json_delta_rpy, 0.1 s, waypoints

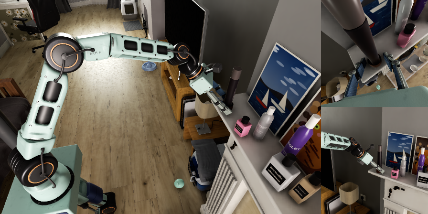R 724 111 27, 65 -28 -71, -40 -92 -1, 64. Camera 370 -393 555, 13 71 -69, 98 -20 -3

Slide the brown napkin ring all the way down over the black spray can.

{"arm": {"position": {"x": -6.9, "y": 2.7, "z": 7.5}, "rotation": {"roll": 0.1, "pitch": 0.2, "yaw": -0.1}}}
